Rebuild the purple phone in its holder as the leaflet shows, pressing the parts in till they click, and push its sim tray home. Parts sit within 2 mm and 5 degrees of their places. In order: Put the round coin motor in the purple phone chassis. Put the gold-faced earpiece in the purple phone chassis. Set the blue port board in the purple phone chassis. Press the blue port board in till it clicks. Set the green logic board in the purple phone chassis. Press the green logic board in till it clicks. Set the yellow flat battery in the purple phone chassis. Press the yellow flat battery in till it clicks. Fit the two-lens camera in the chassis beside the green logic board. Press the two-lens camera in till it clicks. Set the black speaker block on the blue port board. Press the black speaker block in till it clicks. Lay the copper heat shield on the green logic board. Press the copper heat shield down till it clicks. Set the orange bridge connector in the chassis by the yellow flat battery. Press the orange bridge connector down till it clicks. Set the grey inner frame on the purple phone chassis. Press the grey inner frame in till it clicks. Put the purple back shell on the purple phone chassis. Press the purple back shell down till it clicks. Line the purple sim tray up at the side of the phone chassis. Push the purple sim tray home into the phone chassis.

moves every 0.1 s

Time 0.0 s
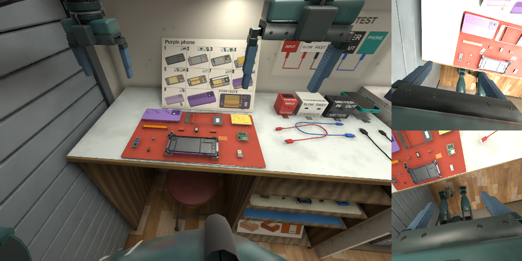C542 R537535323500600500599500488110e596493279 L438547364500600500599500488110e399507302 E507542

R500500500500500500460
R502502501500501500460 L505502499
R506505503499501500460 L513506497501500500500
R515512506498503500460 L524511492501501499500
R524519509498505500460 L533516488501502499500
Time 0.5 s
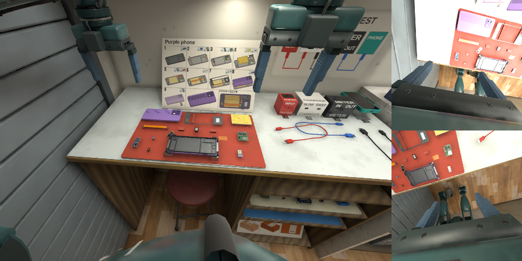C542 R540537324500600499599500485083e598494279 L444549362501600501599499488110e399507302 E507542

R530524512497507501460 L537521483501501499500
R534527514496508501460 L538525478
R537529515496508500460e516517498 L535529474501500500500e503501503
R537530516496508500468e514516497 L531531471e504501503
R536530515497509501500e513517499 L527533469500499500500e503503504
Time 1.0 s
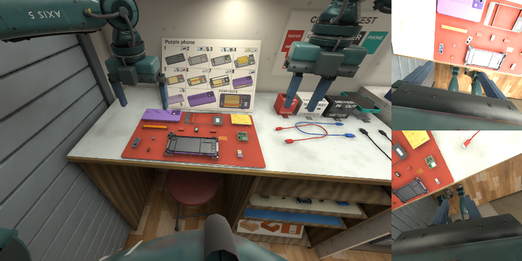C542 R560553333497600492595500470034e607504279 L464565348501600503599500487110e401509305 E507542

R536530515497509501500e512518499 L523536468499498501500
R534527515497508501500e509516500 L519537467
R531525514497507501500e506514502 L516537467500499500500
R524519510498505501500 L514538467
R516513506498504500500 L514539467500498499500
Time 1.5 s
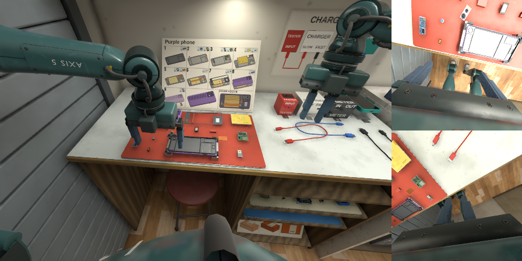C542 R576566339493599487591500458024e611512279 L474585331500600503599501490110e403512308 E507542

R508506503 L514540468500498497500
R503502501 L515540469500499495500
L519540471499499492500e508517510
R500500500 L523541473499499490500
L526541478499499488500
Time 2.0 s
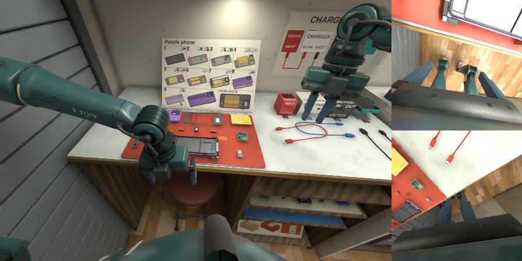C542 R577567340494599486590500457024e612513279 L484607315512599502599488492110e407521313 E507542

L528542482498499486500
L527544489499499486500
L524546495500499486500
L518549499501499488500
L510551501502499491500e503542499
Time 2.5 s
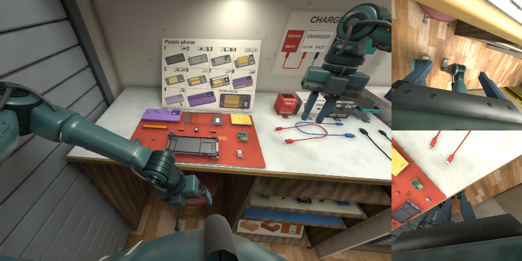C542 R577567340494599486590500457024e612513279 L496629310533594501594467494110e411542317 E507542

L503550501503499494500e502537497
L497547500503500497500e500535494
L494539499503500499500e499530493
L493530498
L495517499502500501500
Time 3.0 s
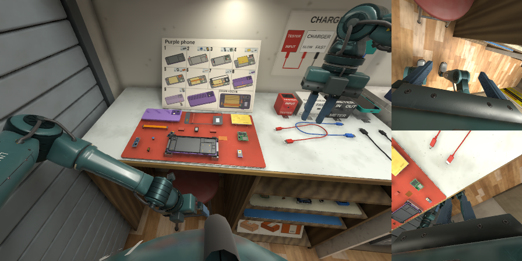C542 R577567340494599486590500457024e612513279 L494653309538592505592462493110e412559315 E507542

L497507500
hold
hold
hold
Le495506496
L501499500e488517488
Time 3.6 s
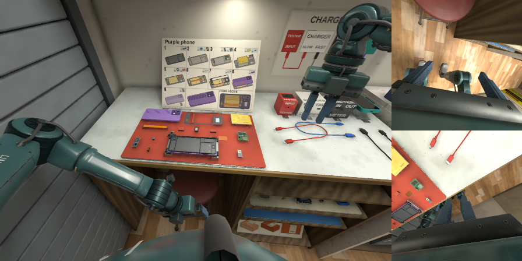C542 R577567340494599486590500457024e612513279 L494654309538592506592463493110e411562314 E507542

Le484526482
Le484528479
Le486528477
Le488527476
R500501500 L500500500500500499500e491527476
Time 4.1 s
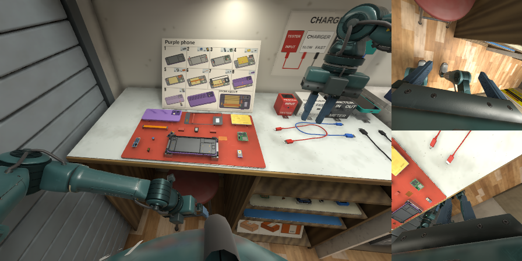C542 R577567340494599486590500457024e612513279 L494654309538592505593463493110e403576303 E507542

Le493527475
L501500501e496527475
Le499526474
Le501526473
Le503526472
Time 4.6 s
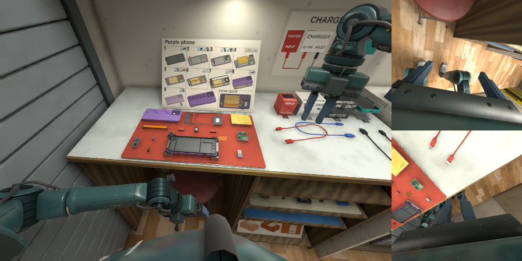C542 R577567340494599486590500457024e612513279 L494654309538592505592462493110e401590289 E507542

Le505525471
Le508524470
Le511524470
L500500500e514524469
Le517523468
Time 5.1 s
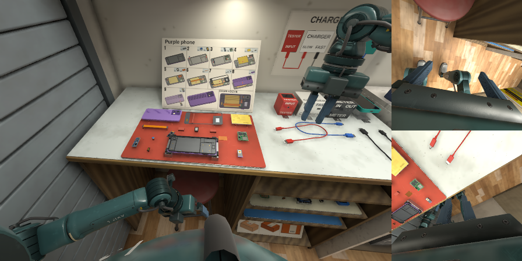C542 R577567340494599486590500457024e612513279 L494654309538592505592462493110e406603273 E507542

Le520521468
L500500501e523519468
Le518513477
hold
hold
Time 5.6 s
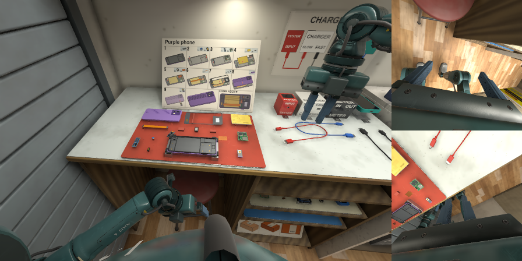C542 R577567340494599486590500457024e612513279 L494654309538592505592462493110e415611260 E507542

hold
B500501503
B502503513
B504507528
B506511543
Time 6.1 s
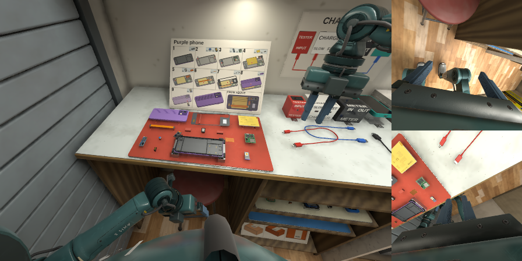C542 R577567340494599486590500457024e613513277 L494654309538592505592462493110e415611261 E507542

B507515555
B508517564
B509519570
B509519573
B509519572
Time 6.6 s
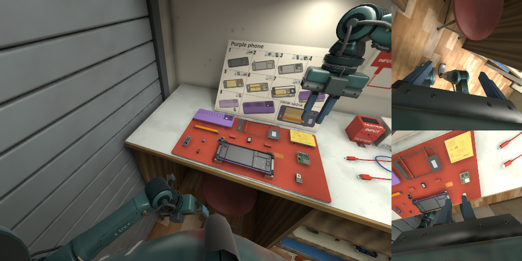C542 R577567340494599486590500457024e614513275 L494654309538592505592462493110e416611262 E507542

B508518569
B508516562
B507514553
B505511540
B503507526
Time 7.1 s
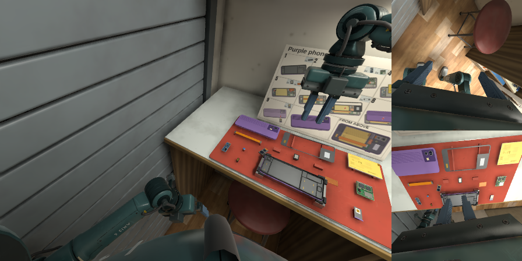C542 R577567340494599486590499457024e613513278 L494654309538592505592462493110e416611261 E507542

L500500499 B502503512
hold
hold
hold
hold
hold
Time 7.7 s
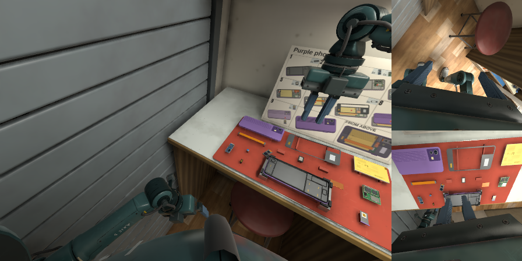C542 R577567340494599486590500457024e612513279 L494654309538592505592462493110e415611260 E507542

E499500
E484500
E456499
E421499
E393499
E378499
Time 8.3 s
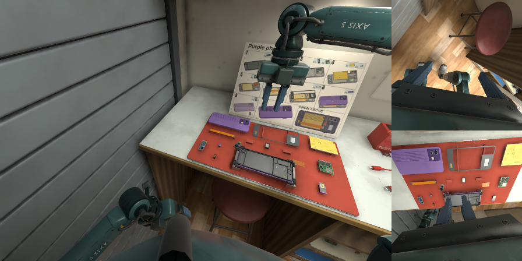C542 R546567357498599485598500482024e595513308 L474654305535592515591462518110e411611237 E491542

E382499
E404499
E438499
hold
hold
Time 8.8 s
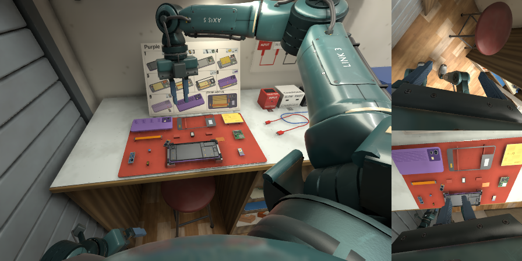C542 R485567365505599486596500529024e551513344 L445654286525592530573462557110e419611197 E464542

hold
hold
hold
hold
R496503497501501500495
R490507493
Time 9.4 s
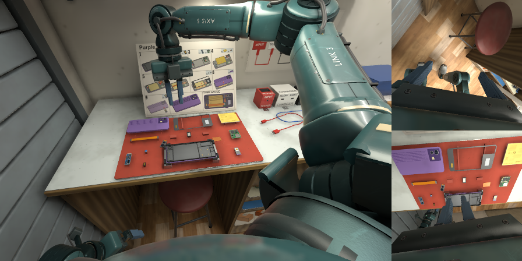C542 R482568364505599487596499529019e550513345 L444654286524592530572462558110e419611196 E463542

R481514486502503501500
R473520480504505502500
R468524476505505502500
R465526474506505502500e474501501
R464527473506506501500e470499499
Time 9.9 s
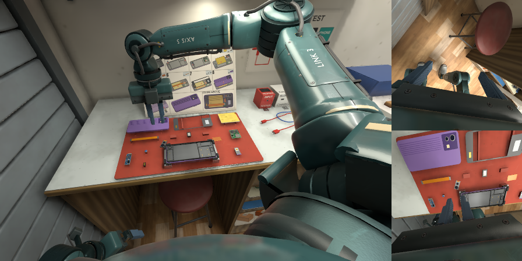C542 R467580353502600495598500521019e541514346 L444654286524592530572462558110e419611196 E463542

R466528474505506501500e468501498
R472530479504505502500
R481530485503503502500
R491525493
R497517498500501500500
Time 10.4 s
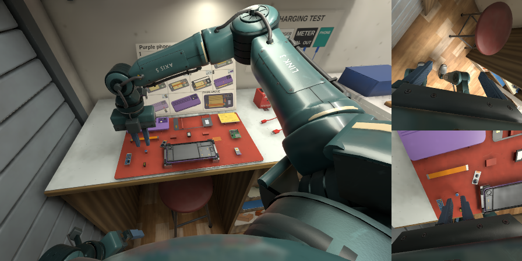C542 R456594345500600500599500515019e527517345 L444654286524592530572462558110e419611196 E463542

R499508500
hold
R500500500
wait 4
R501504501
R501508501
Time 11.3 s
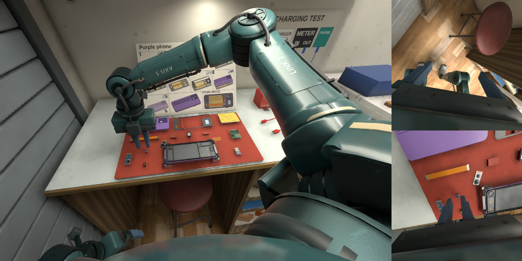C542 R456596345500600500599500514019e527519346 L444654286524592530572462558110e419611196 E463542

R501512501
R501514501500500501500
R501513500
R501509500
hold
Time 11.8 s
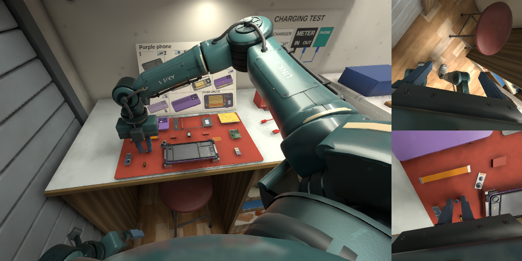C542 R456603345499600500599501514019e527522346 L444654286524592530572462558110e419611196 E463542

hold
R500500500500500500497
hold
R500501500500500500497
hold
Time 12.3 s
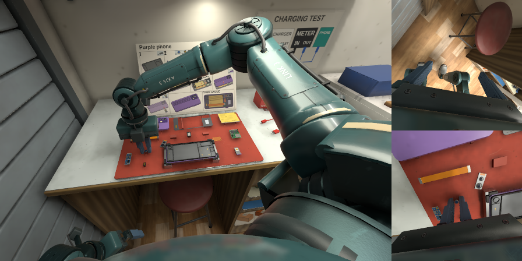C542 R456603345499600500599501514013e527522346 L444654286524592530572462558110e419611196 E463542

R500500500500500500497
hold
R500500500500500500497
R500500500
hold
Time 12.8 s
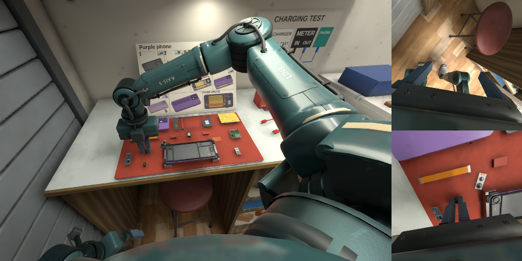C542 R456603345499600500599501514009e527522346 L444654286524592530572462558110e419611196 E463542

hold
R500495500
R501489500
R505480500
R511474501e513484498
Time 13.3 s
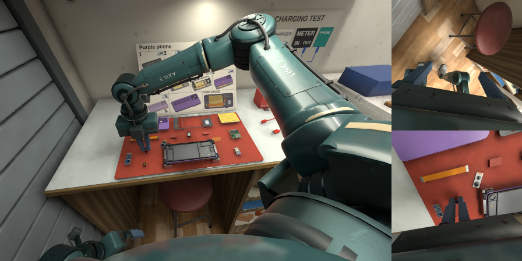C542 R457598345499600500599501514009e528520346 L444654286524592530572462558110e419611196 E463542

R525480502499500499500
R537490502
R540498502
R535501502
R522505501
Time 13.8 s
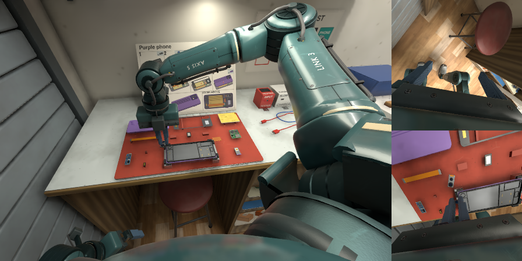C542 R472593346500600499599501514009e546517346 L444654286524592530572462558110e419611196 E463542

R510508501
R504506500
R501502500
hold
hold
hold
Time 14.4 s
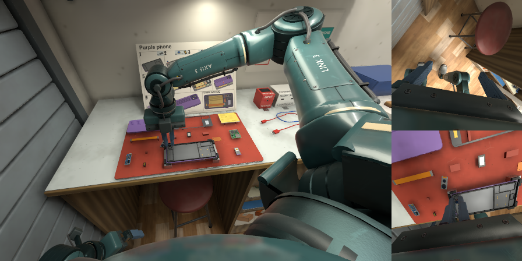C542 R477595346500600499599500514009e548518346 L444654286524592530572462558110e419611196 E463542

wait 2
R500502500
R500504500
R499505500
R499505500
R499504500
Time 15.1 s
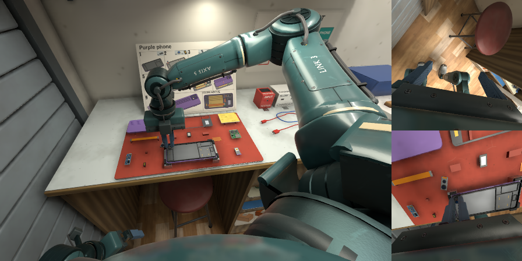C542 R476597346500600499599500514009e547519347 L444654286524592530572462558110e419611196 E463542

R500503500
R500503500
hold
R500502500501500500500
R500500500500500500500
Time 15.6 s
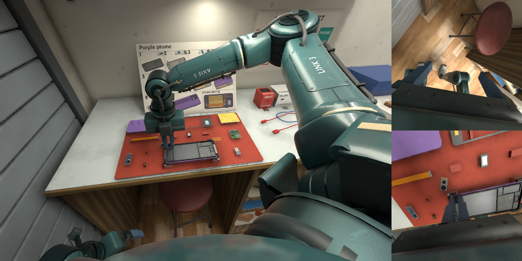C542 R476598346500600499599500514009e547519347 L444654286524592530572462558110e419611196 E463542

hold
hold
hold
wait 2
R500500500501500500508
hold
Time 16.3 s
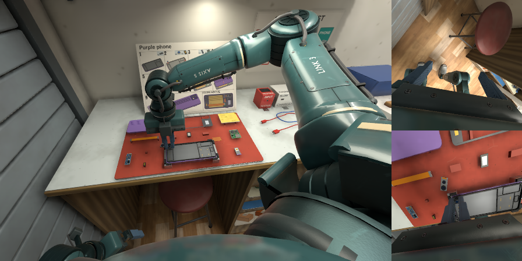C542 R476598346500600500599500514015e547519347 L444654286524592530572462558110e419611196 E463542

hold
hold
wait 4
R500494500500501500500
R499487499500503500500
R494484496500514500500
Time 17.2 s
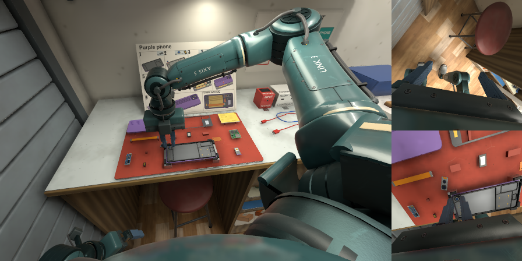C542 R476597346500600500599500513017e548518347 L444654286524592530572462558110e419611196 E463542

R489486492500525500507
R486492490500531500500
R486497488500533500500e483490497
R485500488500534500500
R485500489500535500500
